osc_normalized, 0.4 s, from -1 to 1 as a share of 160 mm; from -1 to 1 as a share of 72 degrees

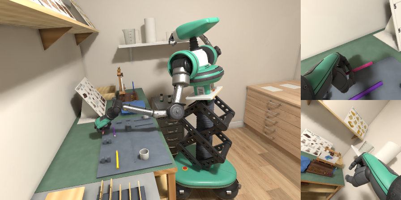R 363 -223 1244, 45 22 -86, 78 37 50, 9, tips 15 29 125, 15 64 126, 7 43 74, -10 40 66, -22 39 60. L 396 630 797, 27 -21 -94, -69 -72 -4, 0, tips 18 -35 106, 19 -54 108, 7 -44 67, -10 -41 60, -21 -40 54. Base. Camera -416 1211 1315, 56 -75 -34, -82 -57 -8

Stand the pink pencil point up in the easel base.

[0.000, 0.000, 0.000, 0.000, 0.000, 0.000, 0.81, 0.000, 0.000, 0.000, 0.000, 0.000, 0.000, 0.000, 0.000, 0.000, 0.000, 0.000, 0.000, 0.000, 0.000, 0.000, 0.000, -0.001, 0.061, 0.000, 0.000, 0.000, 0.99, 0.000, 0.000, 0.000, 0.000, 0.000, 0.000, 0.000, 0.000, 0.000, 0.000, 0.000, 0.000, 0.000, 0.000, 0.000, 0.000, 0.000, 0.000]
